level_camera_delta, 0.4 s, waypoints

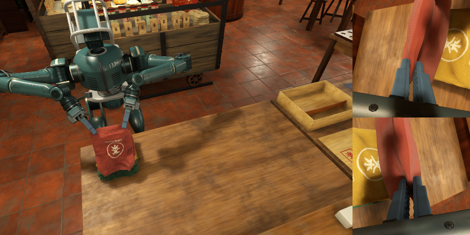R -363 680 647, 60 68 -43, 23 -65 -72, 7. L -241 682 682, -23 68 -70, -24 66 71, 7. Base. Camera 1691, -1 68 73, 100 2 0

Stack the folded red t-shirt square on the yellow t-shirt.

R482565562484501495498 L483564560484500494497 B500500500
